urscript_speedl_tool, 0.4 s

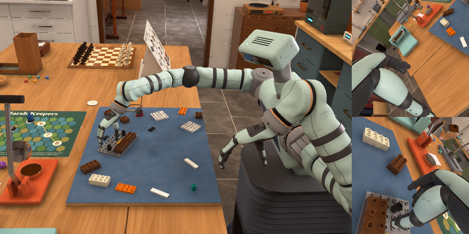R -231 708 1045, -1 100 -4, -78 -3 -63, 41, tips 12 6 106, 17 77 107, 4 41 87. L 173 472 621, 0 100 0, 100 0 4, 81, tips 13 10 103, 18 -89 104, 3 -90 105. Base. Camera 775, 2 50 87, 100 -3 0

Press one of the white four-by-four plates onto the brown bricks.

speedl(in_tool([0.000, 0.000, 0.000, 0.00, 0.00, 0.00]), a=5) # right
rq_move(64) # right
set_thumb([0.000, -0.012, -0.003]) # right
set_index([-0.002, 0.003, -0.003]) # right
set_middle([-0.001, 0.002, -0.017]) # right
speedl(in_tool([0.000, 0.000, 0.000, 0.00, 0.00, 0.00]), a=5) # left
rq_move(0) # left
set_thumb([0.000, 0.000, 0.000]) # left
set_index([0.000, 0.000, 0.000]) # left
set_middle([0.000, 0.000, 0.000]) # left
set_base([0.000, 0.000, 0.000])
